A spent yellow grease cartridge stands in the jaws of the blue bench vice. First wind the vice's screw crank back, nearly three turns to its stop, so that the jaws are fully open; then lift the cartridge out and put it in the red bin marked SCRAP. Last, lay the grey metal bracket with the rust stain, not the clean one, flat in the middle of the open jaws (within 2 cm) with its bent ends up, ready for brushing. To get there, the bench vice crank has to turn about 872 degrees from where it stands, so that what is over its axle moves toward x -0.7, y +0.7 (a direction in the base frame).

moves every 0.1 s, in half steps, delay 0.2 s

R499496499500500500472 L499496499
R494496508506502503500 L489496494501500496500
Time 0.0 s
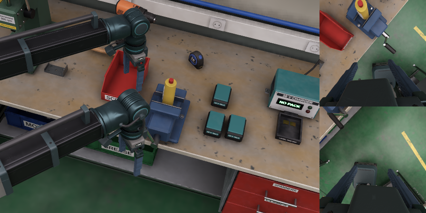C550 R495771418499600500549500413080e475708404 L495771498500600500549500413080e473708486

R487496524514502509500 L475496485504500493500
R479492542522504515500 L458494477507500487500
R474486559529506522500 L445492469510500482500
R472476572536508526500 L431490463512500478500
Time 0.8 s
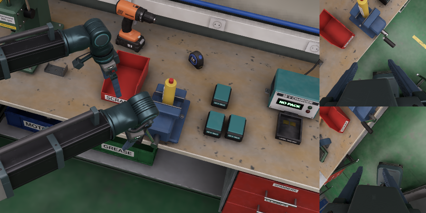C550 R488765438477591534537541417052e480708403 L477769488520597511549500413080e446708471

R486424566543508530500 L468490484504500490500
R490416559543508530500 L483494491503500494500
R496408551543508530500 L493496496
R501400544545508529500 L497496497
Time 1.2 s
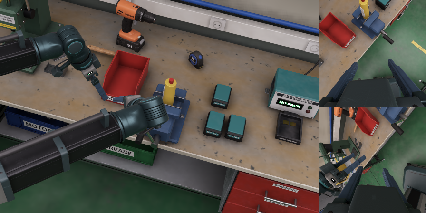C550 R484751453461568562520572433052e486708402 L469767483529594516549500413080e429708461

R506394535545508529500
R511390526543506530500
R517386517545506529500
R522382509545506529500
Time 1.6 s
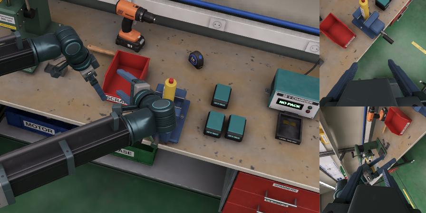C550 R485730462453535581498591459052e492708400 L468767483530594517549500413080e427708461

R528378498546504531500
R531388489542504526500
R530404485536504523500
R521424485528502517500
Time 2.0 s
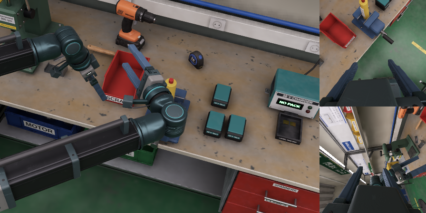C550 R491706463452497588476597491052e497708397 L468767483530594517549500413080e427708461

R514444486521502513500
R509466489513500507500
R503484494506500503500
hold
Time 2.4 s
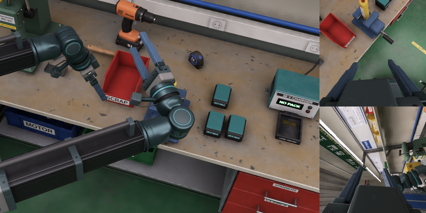C550 R496693461456475586464593509052e501708396 L468767483530594517549500413080e427708461

hold
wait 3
R496496499 L497496497
hold
R496496499
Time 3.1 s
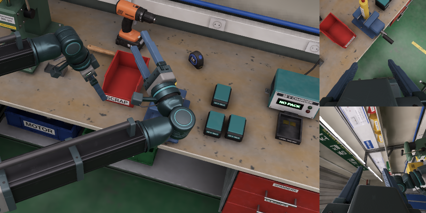C550 R496692460456473586464593510052e501708396 L468767483530594517549500413080e427708461

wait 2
R496498499 L497498500
R496506499e500510500 L497506500e500510500
R499520499e501524501 L499520499e501524499
R499534499e503536500 L499536499e503536500
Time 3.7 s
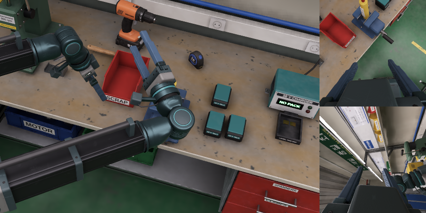C550 R496692460456473586464593510052e501708396 L468767483530594516549500413080e427708460

R499546499e501542499 L499546499e504542501
R499556499e501544499 L499556499e508544503
R497552497e501544499 L499554499e508544503
R496546499e500542500 L497552500e504542501
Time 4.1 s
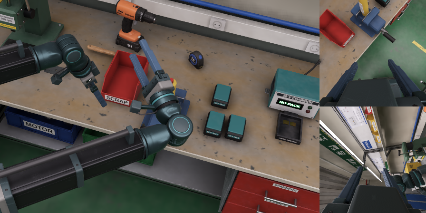C550 R496701460456474586464593509052e501715396 L468776483529594516549500413080e427715460

R497544500e501544501 L496550499e500544500
R497546500e501544501 L499552499e503544500
R499544499e501544501 L499550499e503544500
R499542499e500544500 L499548499e500544500
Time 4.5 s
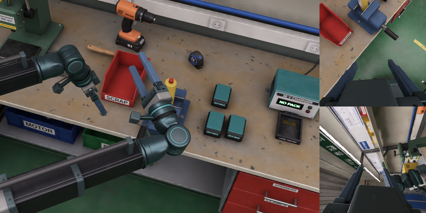C550 R496711460456475586464593509052e501725396 L468786483529594516549500413080e428725461

R497534497e501544501 L497540500e494544497
R496520499e499530501 L497526500e494530497
hold
R499496499
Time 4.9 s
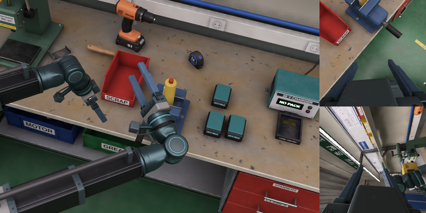C550 R496720460456473586464593510052e501735396 L468795483530594516549500413080e428735461

L499494499
hold
hold
L499498499
R497502500 L499502499
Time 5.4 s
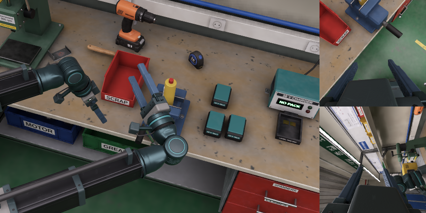C550 R496720460456473586464593510052e501737396 L468796483530594517549500413080e427737460

R497508500e500512500 L499508499e501512499
R499516499e500520500 L499516499e500520500
R497522497e500526500 L497524500e500526500
R497530497e500532500 L497530500e500532500
R497534500e501538501 L499534499e501538499
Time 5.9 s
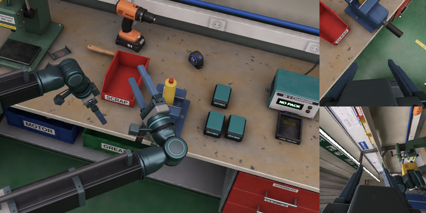C550 R496723460456473586464593510052e501739396 L468798483530594517549500413080e427739460

R497540500e501540501 L499540499e504540501
R499548499e501544499 L499548499e506544503
R499552499e501544499 L497554500e508544503
R499550499e501544499 L499552499e506544503
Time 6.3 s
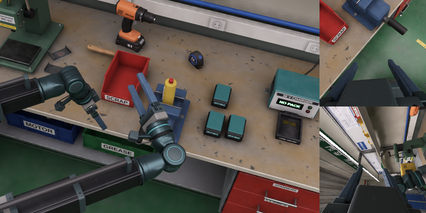C550 R496731460456473586464593510052e501747396 L468806483530594516549500413080e427747460

R497546500e500544500 L499550499e503544500
R496546499e500544500 L499550499e503544500
R497546497e500544500 L497552500e504544501
R499546499e503544500 L497552500e504544501
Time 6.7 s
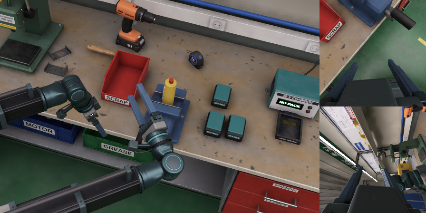C550 R496742460456475586464593509052e501757396 L468816483529594516549500413080e428757461

R499544499e501544501 L499550499e503544500
R497544500e501544501 L500550500e503544500
R499544499e501544501 L499550499e503544500
R499546499e501544501 L497552500e503544500
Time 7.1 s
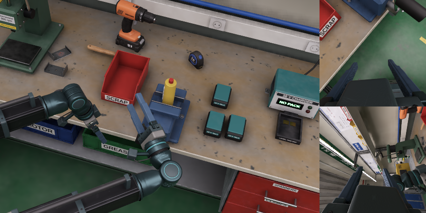C550 R496752460456475586464593509052e501767395 L468826483529594516549500413080e428767461

R499546499e500544500 L499552499e503544500
R497546500e500542500 L499552499e503542500
R497546500e500544500 L499552499e503544500
R499544499e500544500 L497550500e500544500
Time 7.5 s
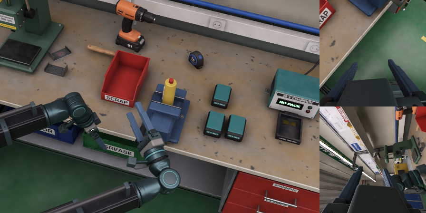C550 R496762460456475586464593509052e501777396 L468836483529595516549500413080e428777461

R499544499e500544500 L499550501e501544501
R499546499e500544500 L500550500e503544500
R499546499e500544500 L499552499e503544500
R499546499e500544500 L499552499e501544499
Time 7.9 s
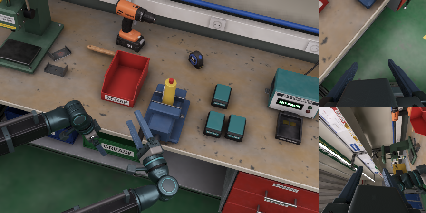C550 R496772460456475586464593509052e501787396 L468846483529594516549500413080e428787461

R497544500e500544500 L499550499e501544499
R497544500e500542500 L499550499e501542499
R499546499e500544500 L499552499e503544500
R499546499e501544499 L499550499e503544500
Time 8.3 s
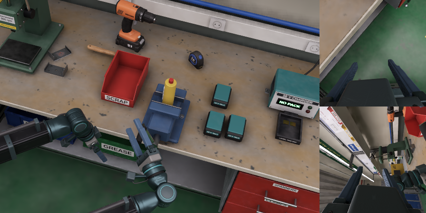C550 R496782460456475586464593509052e501797396 L468856483529594516549500413080e428797461

R499546499e500544500 L497552500e501544501
R496546499e500544500 L497552500e501544501
R497544500e500544500 L500550500e503544500
R499546499e501544501 L500552500e503544500
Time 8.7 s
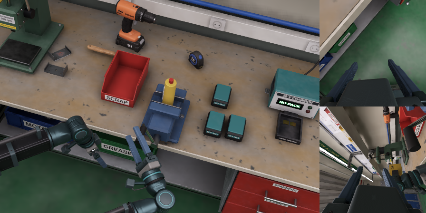C550 R496792460456475586464593509052e501807396 L468866483529595516549500413080e428807461

R499546499e503544500 L499550499e503544500
R499544499e500544500 L499550499e500544500
R499544499e501544501 L499550499e503544500
R499542499e501544501 L500548500e500544500
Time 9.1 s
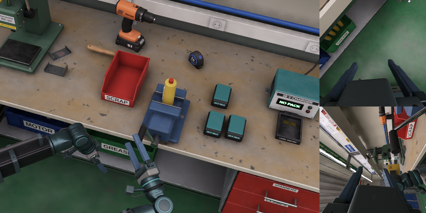C550 R496802460456475586464593509052e501817396 L468876483529594516549500413080e428817461

R499538499e501544501 L499542499e497544497
R497530500e500540503 L497534500e494540497
R497522500e500528503 L497524500e499528499
R499514499e501518501 L500514500e500518500
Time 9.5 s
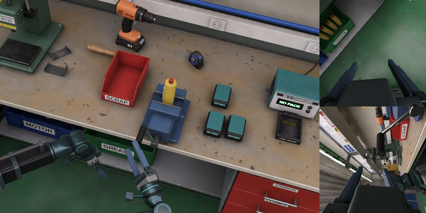C550 R496811460456474586464593510052e501827396 L468886483529594516549500413080e428827461

R499506499e501510501 L500506500e501510499
hold
hold
R503496514
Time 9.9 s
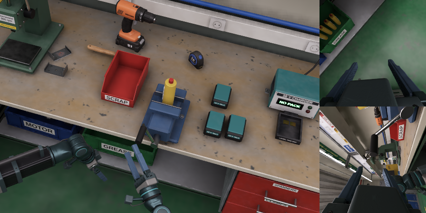C550 R496815460456473586464593510052e501832396 L468891483530594517549500413080e427832460

R505494531
R510494548501500501500
R513492557500500503500
R515492558500500503500
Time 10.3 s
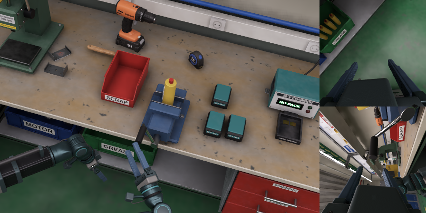C550 R497815464456473586464593510052e502832399 L468891483530594517549500413080e427832460

R512494553
R508494540501500501500
R505494526
R503496511
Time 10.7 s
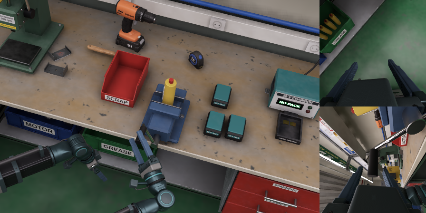C550 R500815476456472585462592511052e505832410 L468891483530594517549500413080e427832460

hold
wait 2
R499496499500500500497
hold
hold
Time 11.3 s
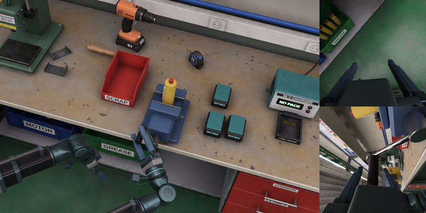C550 R501814480456471585461592511052e506832413 L468891483530594516549500413080e427832460

hold
R497496500500500500497
hold
R499496499500500500497
hold
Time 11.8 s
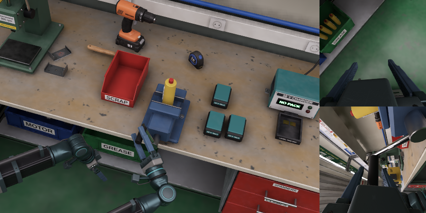C550 R501814480456471585461592511046e506832413 L468891483530594516549500413080e427832460

R499498499500500500497
hold
R499496499500500500497
hold
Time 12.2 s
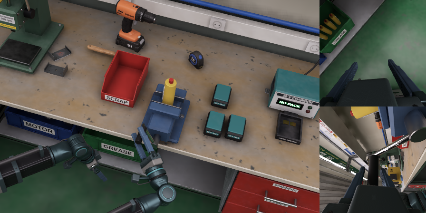C550 R501814480456471585461592511040e506832413 L468891483530594516549500413080e427832460

R499496499500500500497
hold
R499496499501500499497
hold
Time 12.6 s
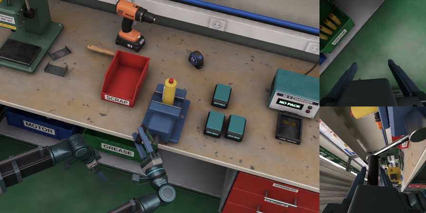C550 R501814480456471585461591511034e506832413 L468891483530594516549500413080e427832460

R499496499500500500497
hold
R497498500500500500497
hold
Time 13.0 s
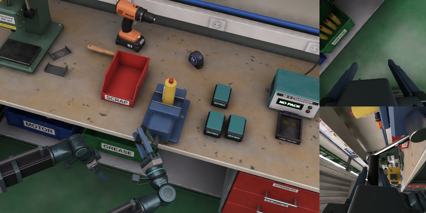C550 R501814479456471585461592511028e506832413 L468891483530594516549500413080e427832460

R499496499500500500497
R499496499
R499496499500500500497
L499496499
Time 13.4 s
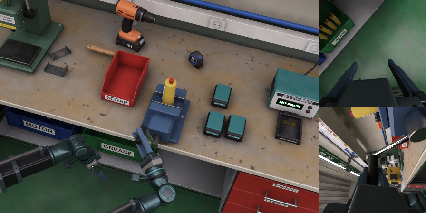C550 R501814480456472585461592511023e506832413 L468891483530594516549500413080e427832460

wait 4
R501496499
hold
hold
hold
R492502500499500496500
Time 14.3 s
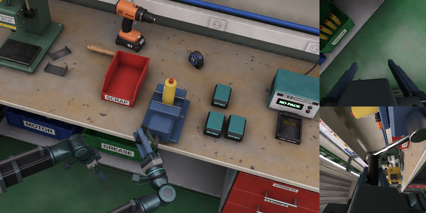C550 R501814480457471585461591511023e506832413 L468891483530594516549500413080e427832460

R483508503497500491500
R467522506495500483500
R456534509493500476500
R450556509489498463500
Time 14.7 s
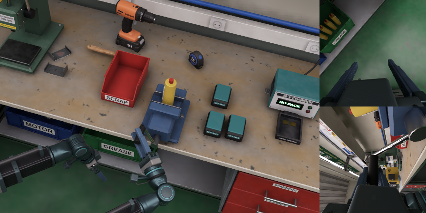C550 R499815480456474586465593510024e506831414 L468890483530594517549500413080e427831460

R450578509485498450500
R463594505483500439500
R479606501480500433500
R501610496479498432500
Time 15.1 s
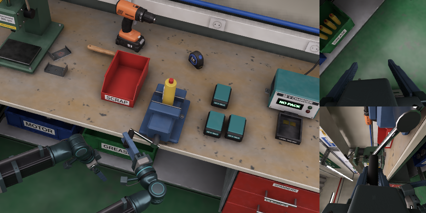C550 R489829483451496587495600502024e499832415 L468891483530594516549500413080e427832460

R521606490479498429500
R544600485479500429500
R561590480480500433507
R575574477481502437500
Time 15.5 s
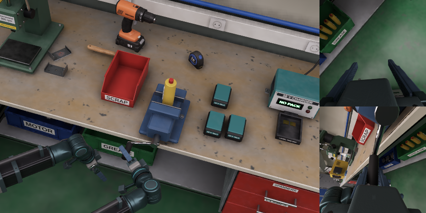C550 R490852482458533585545588488024e496832415 L468891483530594516549500413080e427832460

R585558473484502446500
R592536472488502462500
R595516469493500481500
R591492470501500507500
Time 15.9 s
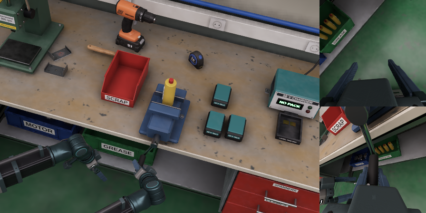C550 R507867478478557579578559479024e498832415 L468891483530594516549500413080e427832460

R587470472508500528500
R578448475515500547500
R570430477517500558500
R561414480519500565500
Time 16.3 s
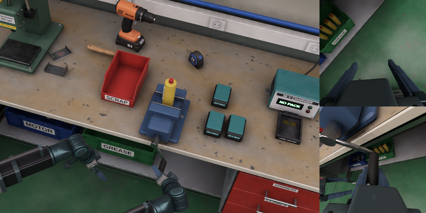C550 R525865472473553580572566481024e517832411 L468890483530594516549500413080e427832461

R555402483521500571500
R537388487523498575500
R520382492521500574500 L499498499
R493378498523500573500
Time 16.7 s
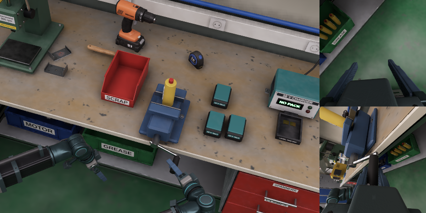C550 R535847470454525585533594491024e539832407 L468891483530594516549500413080e427832460

R470380504520502570500
R449390510519502565500 L497494500
R435404516517500555500
R422422520515500547500
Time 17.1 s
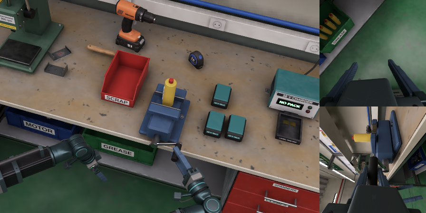C550 R534825470452488587483598504024e542832406 L468891483530594516549500413080e427832460

R416440523511500537500
R412462524507500521500
R408476525504500507507
R402500525500500492507
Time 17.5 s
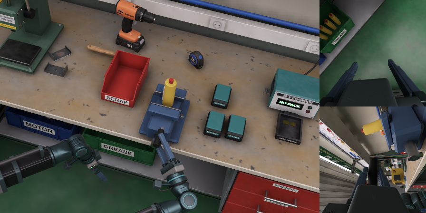C550 R518813475459468585455589511025e523832409 L468891483530594516549500413080e427832460

R403526527493498476500
R412554524488498459500
R428574520485498450500
R447590515484498443500
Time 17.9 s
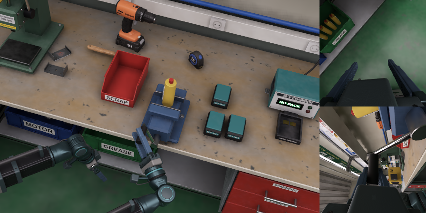C550 R498815480456473586464593511024e506831413 L468890483530594517549500413080e427831460

R463602511480498436500
R484608504480500433500
R503610497479500429500
R526608492479500429500
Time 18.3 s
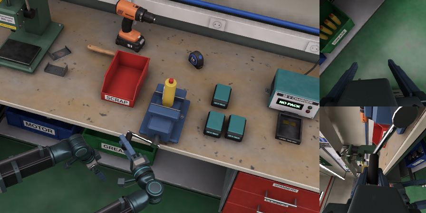C550 R487835483450504587507600499024e498832415 L468891483530594517549500413080e427832460

R543602487477500430500
R563590481480500433500
R578578477480500436500
R590558475484502446500
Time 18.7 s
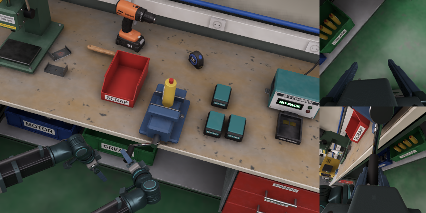C550 R493857481463540584555582485024e495832415 L468891483530594516549500413080e427832460

R594538473488502459500
R597516471
R597496471500500503500
R590472472507500527500
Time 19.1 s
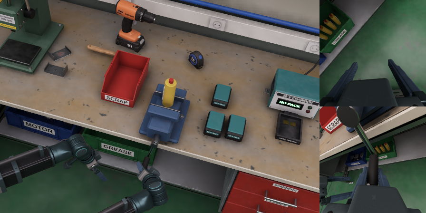C550 R511868477481558579580556478024e500832414 L468891483530594516549500413080e427832460

R583452473513500545500
R571432476517500558500
R563416478519500565500
R550402482520500570500
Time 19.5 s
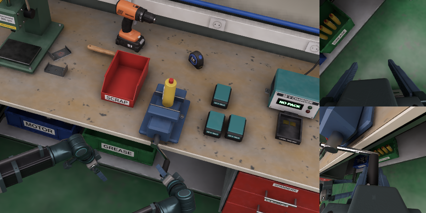C550 R528861472468547582565574483024e523832410 L468891483530594516549500413080e427832460

R537392487520500572500 L499498499
R519386490520500572500
R499382496520502570500
R474384502520502567500
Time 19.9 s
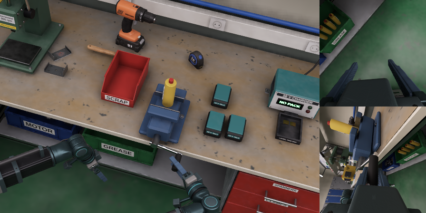C550 R536842470451515586520598494024e542832406 L468891483530594516549500413080e427832460

R455390508519502565500
R436402514517500558500 L500496500
R426420519513500548500
R418442521511500534500 L499496499
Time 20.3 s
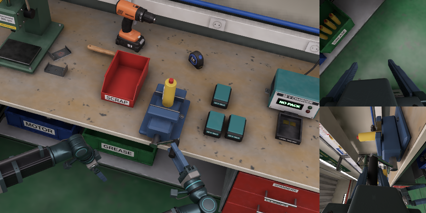C550 R531820471453480586473596507024e539832406 L468891483530594516549500413080e427832460

R412458524508500523500
R406476524506500509500
R402498525500500494507
R405528525493498476500
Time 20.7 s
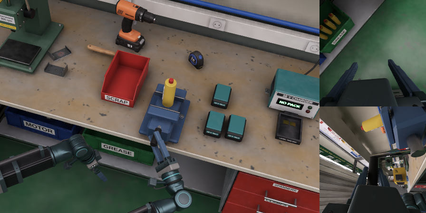C550 R513811476459466585454588513024e518832410 L468891483530594516549500413080e427832460

R412550524489498463500
R425574520485498450500
R442588515484498443500
R462600509481500437500
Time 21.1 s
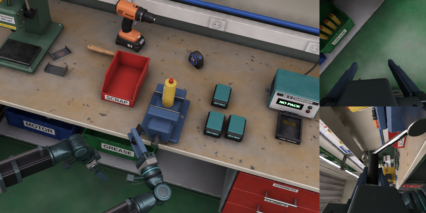C550 R494819481454479586472596508024e503831414 L468890483530594517549500413080e427831460

R482606504480500433500 L500498500
R503610497480500430500
R523608492479500429500
R545600487479500432500
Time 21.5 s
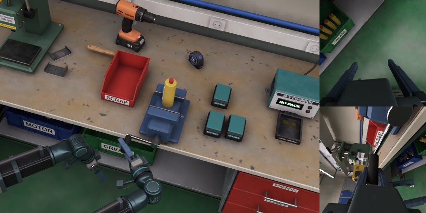C550 R487840483452514587520598495024e496832415 L468891483530594516549500413080e427832460

R561590483480500433500
R574572479481500440500
R577552479485502453500
R570530480491502467500
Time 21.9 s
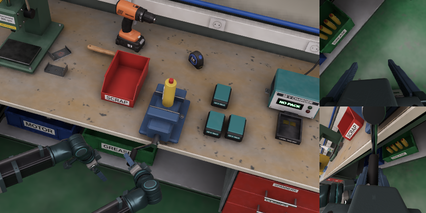C550 R497861480468547582565574483024e496832415 L468891483530594516549500413080e427832460

R555514483495502483500
R537504489
R521496493
hold
